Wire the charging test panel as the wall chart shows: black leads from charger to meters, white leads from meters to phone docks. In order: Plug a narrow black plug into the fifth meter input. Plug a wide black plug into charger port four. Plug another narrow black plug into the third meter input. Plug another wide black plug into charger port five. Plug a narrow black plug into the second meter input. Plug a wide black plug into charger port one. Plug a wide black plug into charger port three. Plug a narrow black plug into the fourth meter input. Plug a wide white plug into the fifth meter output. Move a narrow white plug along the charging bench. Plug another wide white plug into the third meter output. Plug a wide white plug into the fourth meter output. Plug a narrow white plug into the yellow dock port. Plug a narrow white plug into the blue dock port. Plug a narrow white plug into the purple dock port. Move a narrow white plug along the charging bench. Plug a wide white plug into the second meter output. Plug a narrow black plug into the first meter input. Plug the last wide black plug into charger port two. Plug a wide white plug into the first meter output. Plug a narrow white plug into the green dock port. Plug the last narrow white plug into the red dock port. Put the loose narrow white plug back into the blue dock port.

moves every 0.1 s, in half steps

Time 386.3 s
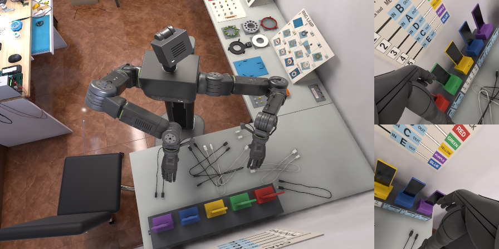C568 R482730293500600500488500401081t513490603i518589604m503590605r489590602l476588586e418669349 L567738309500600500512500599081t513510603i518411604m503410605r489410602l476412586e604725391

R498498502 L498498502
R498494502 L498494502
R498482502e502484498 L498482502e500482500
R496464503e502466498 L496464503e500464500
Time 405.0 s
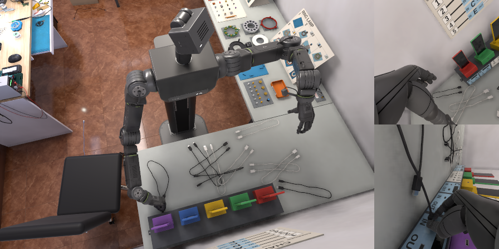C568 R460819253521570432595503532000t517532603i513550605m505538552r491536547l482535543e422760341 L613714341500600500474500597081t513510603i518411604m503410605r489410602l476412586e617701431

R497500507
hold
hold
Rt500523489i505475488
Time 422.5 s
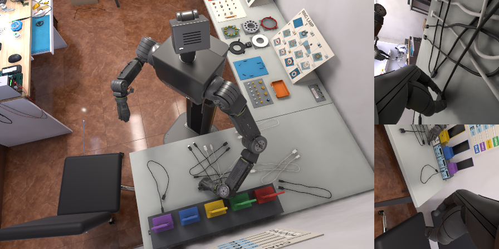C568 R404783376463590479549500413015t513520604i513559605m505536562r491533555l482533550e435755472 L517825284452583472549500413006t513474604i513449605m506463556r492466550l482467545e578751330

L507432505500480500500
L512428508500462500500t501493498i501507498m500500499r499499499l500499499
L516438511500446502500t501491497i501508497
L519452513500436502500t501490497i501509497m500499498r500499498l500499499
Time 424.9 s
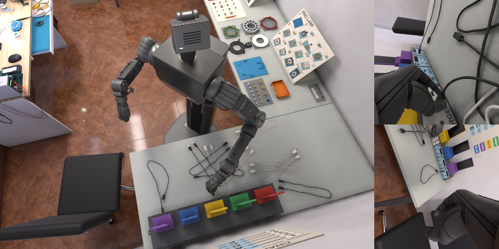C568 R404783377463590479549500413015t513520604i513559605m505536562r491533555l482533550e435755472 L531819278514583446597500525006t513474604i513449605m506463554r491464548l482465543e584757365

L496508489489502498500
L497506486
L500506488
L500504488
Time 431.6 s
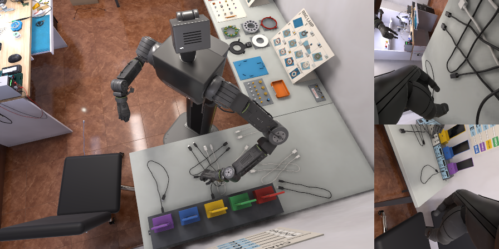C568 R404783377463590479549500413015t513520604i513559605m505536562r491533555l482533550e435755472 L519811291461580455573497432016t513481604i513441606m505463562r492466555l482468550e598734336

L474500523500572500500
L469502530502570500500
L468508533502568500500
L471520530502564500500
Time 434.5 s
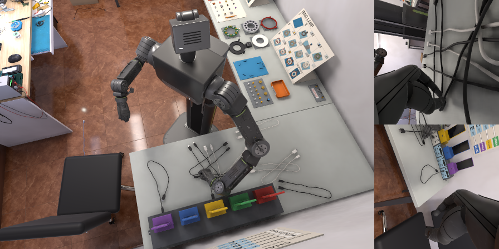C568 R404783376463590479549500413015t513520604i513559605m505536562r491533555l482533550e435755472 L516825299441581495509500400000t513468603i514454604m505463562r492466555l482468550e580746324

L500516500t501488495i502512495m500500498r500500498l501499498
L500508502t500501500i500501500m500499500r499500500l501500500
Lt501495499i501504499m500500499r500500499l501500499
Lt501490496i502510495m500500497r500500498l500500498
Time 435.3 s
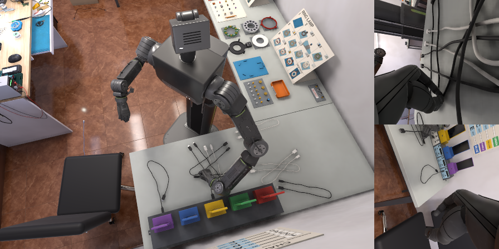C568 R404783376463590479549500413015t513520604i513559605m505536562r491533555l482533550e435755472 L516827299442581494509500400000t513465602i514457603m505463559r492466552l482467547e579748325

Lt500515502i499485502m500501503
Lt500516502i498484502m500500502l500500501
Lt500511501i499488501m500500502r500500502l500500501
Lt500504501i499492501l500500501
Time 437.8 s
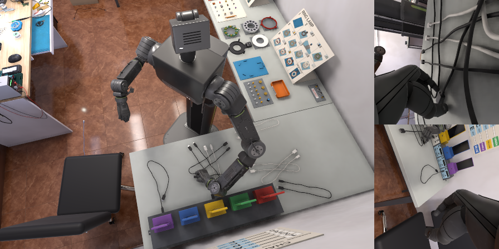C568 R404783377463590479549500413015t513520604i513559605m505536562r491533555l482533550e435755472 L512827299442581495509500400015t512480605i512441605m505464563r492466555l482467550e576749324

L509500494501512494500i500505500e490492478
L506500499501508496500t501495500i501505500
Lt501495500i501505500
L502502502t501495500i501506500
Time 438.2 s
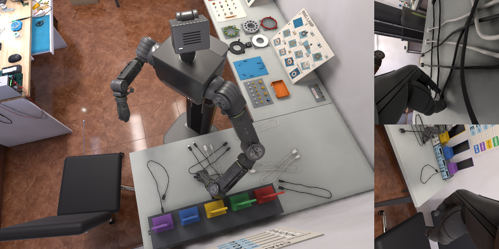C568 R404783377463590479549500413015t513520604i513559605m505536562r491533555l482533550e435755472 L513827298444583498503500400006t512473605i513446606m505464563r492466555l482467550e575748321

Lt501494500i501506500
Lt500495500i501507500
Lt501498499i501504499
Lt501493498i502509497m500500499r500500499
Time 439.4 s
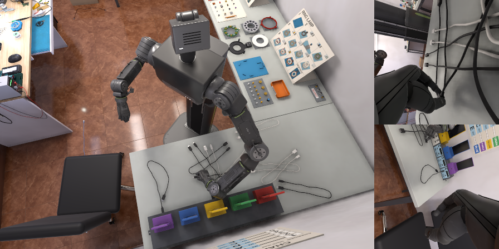C568 R404783376463590479549500413015t513520604i513559605m505536562r491533555l482533550e435755472 L513822298444583498504500400001t513470604i514449606m506463557r492466551l482466546e579742319

L497378493500456502500t501490497i501511497r500500498l500500498
L496370489498446502500t501488496i502512496m500500498r500499498l500499498
L493380485500438502500t501487496i502513496m500499498
L490400482500432502500t501485495i502514495
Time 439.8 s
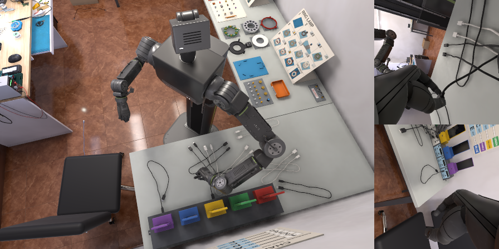C568 R404783376463590479549500413015t513520604i513559605m505536562r491533555l482533550e435755472 L512800295448583480533499406001t513470605i513450606m506463554r492466548l482466543e592726319

L488428482501430504500r499499499l500499499
L489454484499430504500
L489476486498430502500t502486495
L489488484498432502500
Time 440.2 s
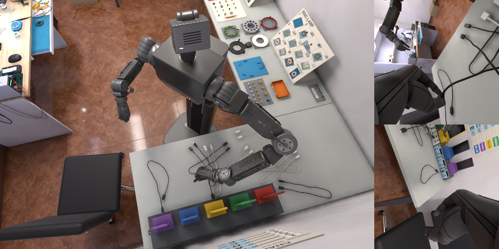C568 R404783376463590479549500413015t513520604i513559605m505536562r491533555l482533550e435755472 L511790291459583461568499427001t512470605i513449606m506462553r491465547l482465543e597712318

L491494487498442502500
L492498489498454502500
L493500493500464502500
L491502496500468502500
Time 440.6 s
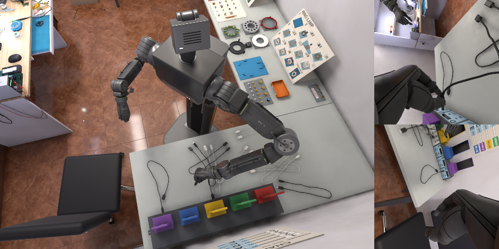C568 R404783376463590479549500413015t513520604i513559605m505536562r491533555l482533550e435755472 L510790288473582450587499451001t512470605i513450606m506462553r491465547l482465543e597708317

L487508496500462502500e512562538
L489516488498448500500e517612578
L493544475496436501500e501662610
L495578464496432501500e470690628
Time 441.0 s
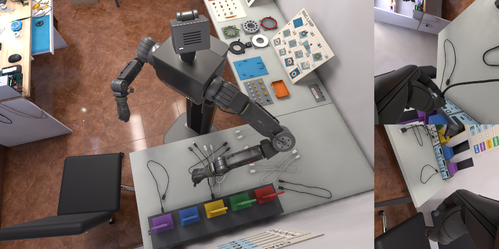C568 R404783376463590479549500413015t513520604i513559605m505536562r491533555l482533550e435755472 L508793287486582445597500475002t512470605i513450606m506462553r491465547l482465543e599723327

L495604464496438499500e440682622
L491610465498446498500
L495596464500456498500
L500574459500464498500
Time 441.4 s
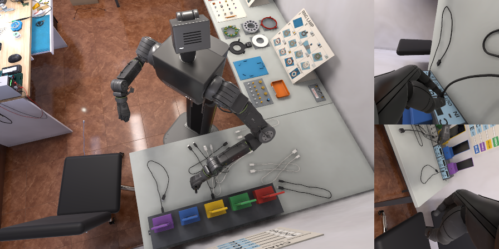C568 R404783377463590479549500413015t513520604i513559605m505536562r491533555l482533550e435755472 L508810280505581442600500509001t512470605i513449606m506462553r491465547l482465543e588750344

L505554454500472500500
L509540451500476500500
L507526462500484500500
hold
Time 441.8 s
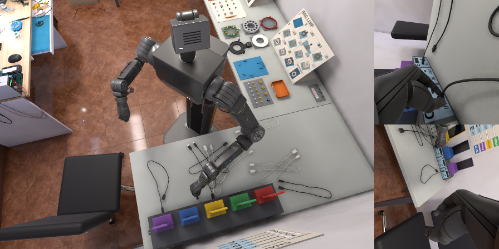C568 R404783377463590479549500413015t513520604i513559605m505536562r491533555l482533550e435755472 L509818272514582444597500523001t512470605i513450606m506462553r491465547l482465543e580758346

Lt502487496r500499499
Lt502491497i502510497m500500499
Lt501494498i501507498m500500501r500499500l500501501
Lt501493498r500500502
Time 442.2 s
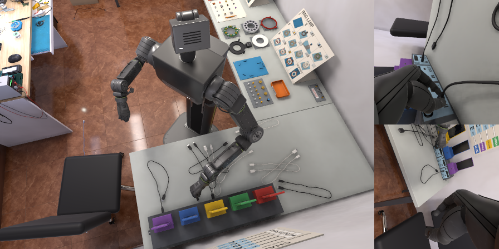C568 R404783377463590479549500413015t513520604i513559605m505536562r491533555l482533550e435755472 L510819271514581444597500524002t513471605i513449606m506462553r491464547l482465543e579758346

L500500498m500500502l501501502
L497502496502502500500
L497502496
hold
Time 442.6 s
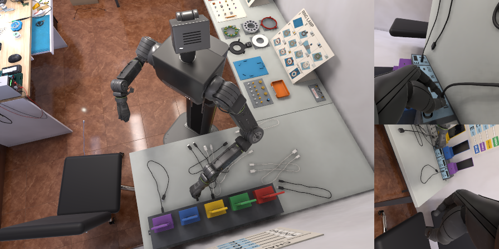C568 R404783377463590479549500413015t513520604i513559605m505536562r491533555l482533550e435755472 L509819271514582444597499524003t513471605i513449606m506462555r491464549l482466544e579758345

L499500496502500500500
L499502494
L498504490
L498504490
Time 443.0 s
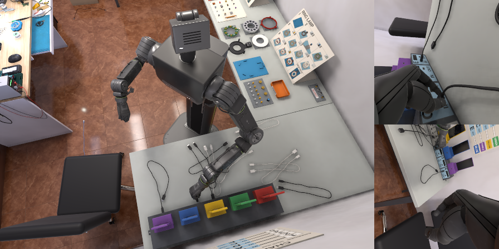C568 R404783377463590479549500413015t513520604i513559605m505536562r491533555l482533550e435755472 L509820270514582445597499524003t513471605i513449606m506462555r491464549l482466544e578758344

L500502490
L500500492
Lt500491497i501508497m500501501
Lt500489497i501509497
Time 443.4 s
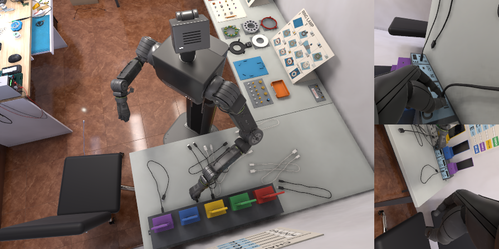C568 R404783377463590479549500413015t513520604i513559605m505536562r491533555l482533550e435755472 L509820269514582445597499524002t514471605i513450606m506463555r491464549l482466544e578758343

Lt500488496i502510496m500500499r500500499l500500499
Lt500487496i502512496l500499499
Lt500486495i502513495
Lt500485494i502515495m500500499
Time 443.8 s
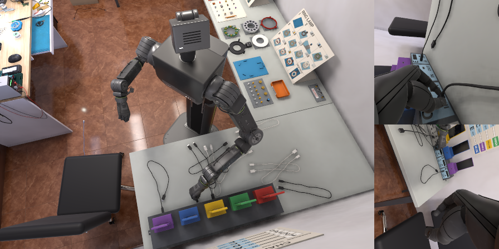C568 R404783377463590479549500413015t513520604i513559605m505536562r491533555l482533550e435755472 L509820269514582445597499524002t514470605i513450605m506463554r491464548l482465544e578758343

L504498497t501475489i504523490
Lt503467482i507532482
L504496497t503467482i507533481
L504498497r500499499
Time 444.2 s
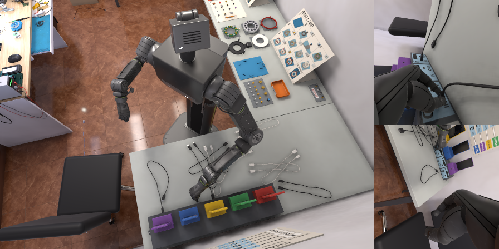C568 R404783377463590479549500413015t513520604i513559605m505536562r491533555l482533550e435755472 L509820269514582445597499524000t514469604i513450606m506463554r491464548l482465543e578758343

L503498495500502500500l500500499
L505500493m500499499
L504500491500504498500
L508500486501506496500
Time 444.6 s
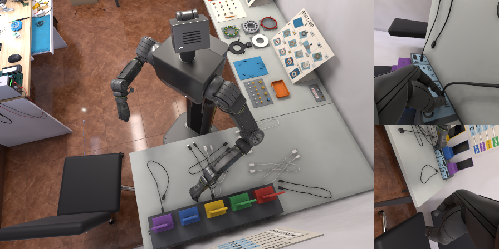C568 R404783377463590479549500413015t513520604i513559605m505536562r491533555l482533550e435755472 L509819268514582445598498522000t514469604i513450606m506462553r492463547l482465543e579757341

L507500484501508494500
L508500480501508494500
L509500482501506496500
hold
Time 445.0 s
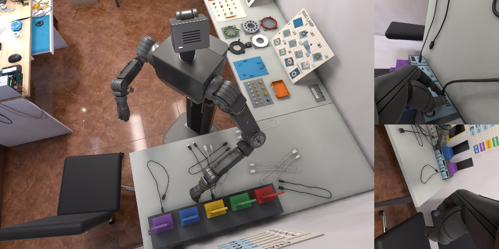C568 R404783377463590479549500413015t513520604i513559605m505536562r491533555l482533550e435755472 L509819267514582445598495517000t516468604i514450606m506462553r492463547l482465543e580754337

Lt500468482i507533480
hold
hold
L507504484
L507504482
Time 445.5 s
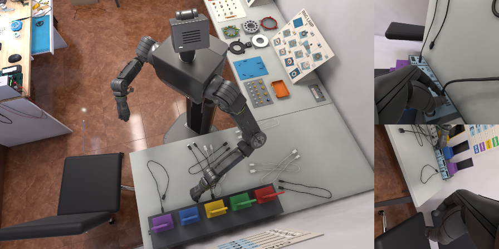C568 R404783377463590479549500413015t513520604i513559605m505536562r491533555l482533550e435755472 L509819267513583445598495517000t516468604i513450606m506462553r492463547l482465543e580754337

L508504480t499469483
L507504484
L507502484
hold
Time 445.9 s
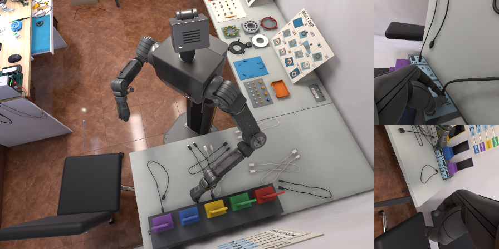C568 R404783377463590479549500413015t513520604i513559605m505536562r491533555l482533550e435755472 L510819267513583445598495517000t516468604i513450606m506462553r492463547l482465543e580754336

hold
L504502491t502468482
L504500497
L500500502
L499498506
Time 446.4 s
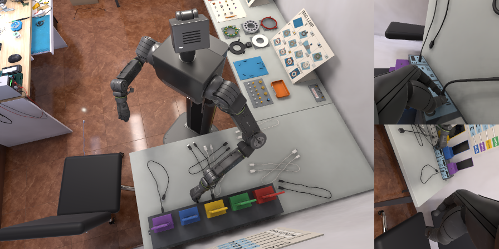C568 R404783377463590479549500413015t513520604i513559605m505536562r491533555l482533550e435755472 L509819267514583445598495517000t516468604i513450606m506462553r492463547l482465543e580754337

L499498506
hold
Lt502470484i507530483
L501498504t500478490i504523489r500500499
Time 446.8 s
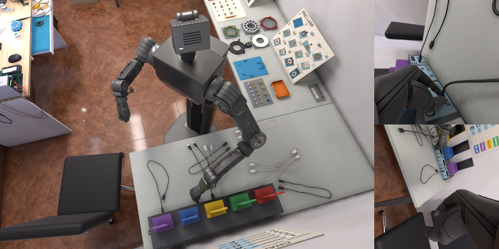C568 R404783376463590479549500413015t513520604i513559605m505536562r491533555l482533550e435755472 L509819267514582445598495517000t515469604i513450606m506462553r492463547l482465543e580754337

Lt500483493i503519492m500500499
Lt500485494i503516494
Lt500495498i498506498m499500500r500500501
Lt499499500i492499500m500500501
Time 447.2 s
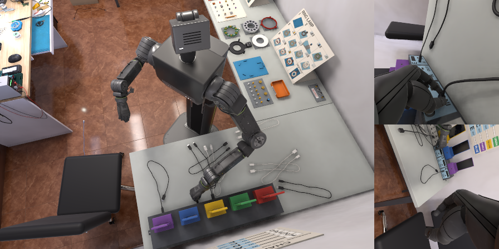C568 R404783376463590479549500413015t513520604i513559605m505536562r491533555l482533550e435755472 L509819267514582445598495518003t514470604i515449606m505462552r492464547l482465542e580754338

Lt500501500i496499500
Li499498500
Lt501501499i499498499
Lt501505499i500495499m500500501r500501501l500500501
Lt499510499i499493499m500500502r500502503l500501503
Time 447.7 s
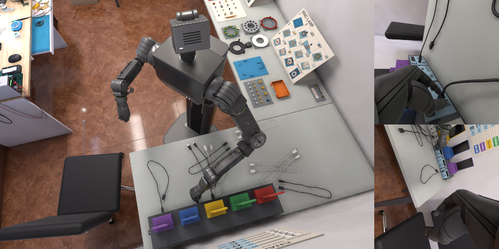C568 R404783377463590479549500413015t513520604i513559605m505536562r491533555l482533550e435755472 L509819267514582445598495517007t515473604i513446605m506462553r492464548l482465543e580754338

Lt499508500i500495500m500501504r500500503l501503504
Lt498505500m500502507r500501505l500501503
Lr500500503
Lm499500505r500500503l500500501
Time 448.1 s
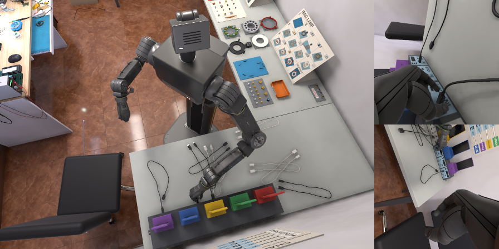C568 R404783377463590479549500413015t513520604i513559605m505536562r491533555l482533550e435755472 L509819267514582445598495517016t513480604i513441605m506464559r492465552l481467546e580754338

L501496504m499500502r500500502l500500501
L497478515t500500501m500500502
L493458528m500500501l501500501
L493438538500502500500r500501501l501500501
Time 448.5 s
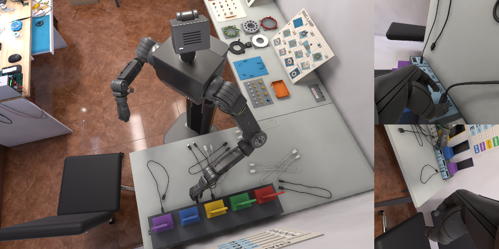C568 R404783376463590479549500413015t513520604i513559605m505536562r491533555l482533550e435755472 L509816269514582445598495517016t513481605i513441605m505464562r492465554l482467547e581754339

L494424542500504500500
L497406545502508502500l500500501
L498392551505512503500l500500501
L501394567509520504500l500500502
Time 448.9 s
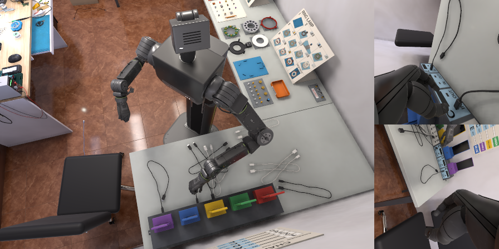C568 R404783377463590479549500413015t513520604i513559605m505536562r491533555l482533550e435755472 L508804276512583445599495515016t513481605i513441605m505464562r492466555l482467548e588748339

L502406585513528506500e565410479
L504430603517536505500e563400478
L504450613519540504500e555398477
L503460601519536502500e544406475
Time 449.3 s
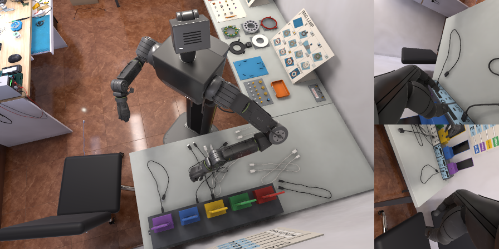C568 R404783377463590479549500413015t513520604i513559605m505536562r491533555l482533550e435755472 L508789290501587450600498498016t513481605i513441605m505464562r492466555l482467550e599732336

L503462579515528503500
L501472547
L500484522504508501500
hold
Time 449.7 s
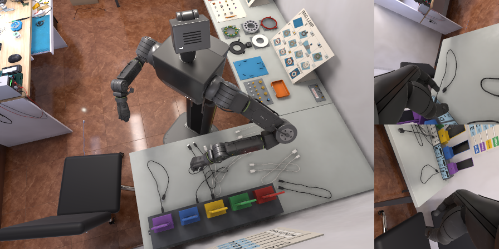C568 R404783377463590479549500413015t513520604i513559605m505536562r491533555l482533550e435755472 L508783303493590457598500483016t513481605i513441605m505464562r492466555l482467550e603723334

hold
L500500500
hold
B500500503
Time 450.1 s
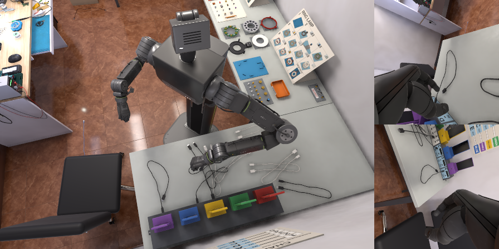C568 R404783377463590479549500413015t513520604i513559605m505536562r491533555l482533550e435755472 L508783303492590458598500482016t513481605i513441605m505464562r492466555l482467550e603722333

B500499508
B500499515
B500499522
B500498529
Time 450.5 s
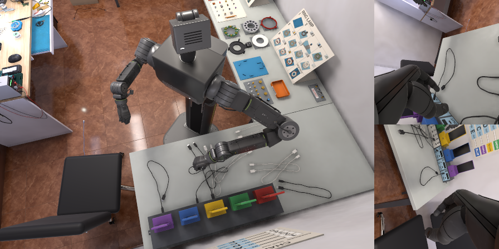C568 R405783372464590477553500415015t513520604i513559605m505536562r491533555l482533550e432755469 L513783304495590457599500487016t513481605i513441605m505464562r492466555l482467550e605722337

B500497535
B500497541
B500497547
B500497552
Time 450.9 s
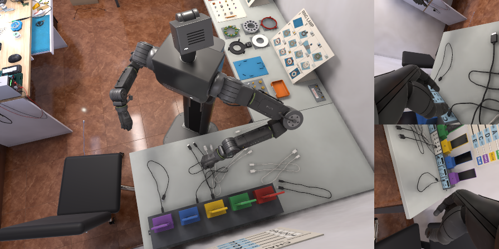C568 R409783361467590473563500422015t513520604i513559605m505536562r491533555l482533550e425755461 L524783306500590457600500499016t513481605i513441605m505464562r492466555l482467550e612722350

B501497557
B501496562
B500495568
B500495572
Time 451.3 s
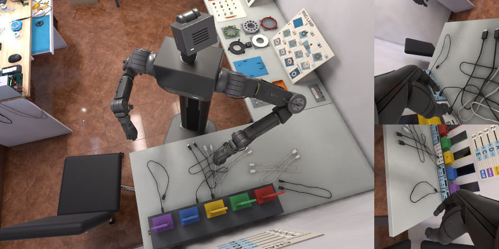C568 R417783347471590468574500433015t513520604i513559605m505536562r491533555l482533550e416755447 L539783311506590458599500515016t513481605i513441605m505464562r492466555l482467550e619722370

B500495576
B501495579
B500495582
B501495585
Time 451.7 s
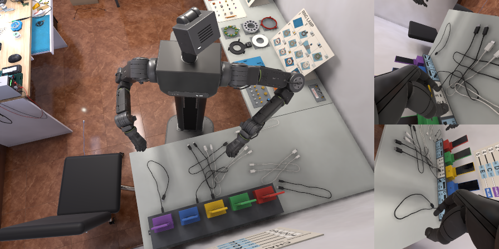C568 R433783329480590462589500454015t513520604i513559605m505536562r491533555l482533550e407755428 L560783324517590461592500539016t513481605i513441605m505464562r492466555l482467550e623722397

B500494587
B501494589
B500494590
B501494591
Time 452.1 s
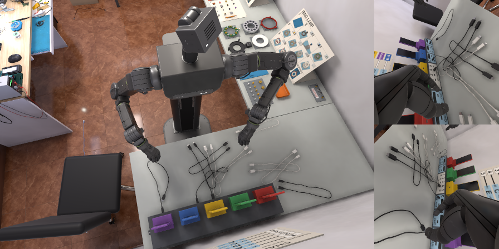C568 R453783314490590458597500478015t513520604i513559605m505536562r491533555l482533550e404755404 L578783342526590466579500561016t513481605i513441605m505464562r492466555l482467550e620722428

B501494591
B501494591
B500495590
B500495589
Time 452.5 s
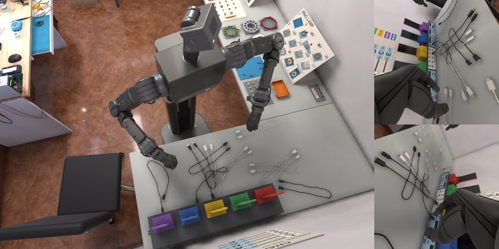C568 R477783305501590457600500503015t513520604i513559605m505536562r491533555l482533550e406755379 L590783364534590474561500579016t513481605i513441605m505464562r492466555l482467550e609722458

B501494587
B501494585
B500495583
B500495580
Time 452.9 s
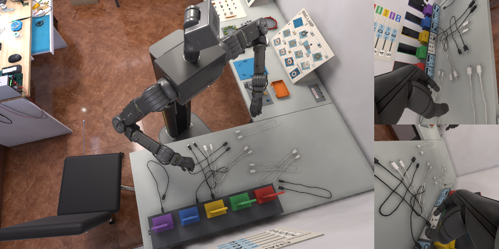C568 R500783303511590459596500527015t513520604i513559605m505536562r491533555l482533550e414755358 L596783387539590483541500591016t513481605i513441605m505464562r492466555l482467550e592722483

B500495576
B501495572
B501496568
B500496564
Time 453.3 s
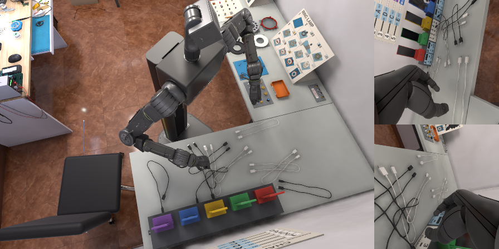C568 R520783305520590462589500546015t513520604i513559605m505536562r491533555l482533550e425755341 L597783406542590491521500598016t513481605i513441605m505464562r492466555l482467550e573722500

B500496558
B500496553
B500497547
B500498542
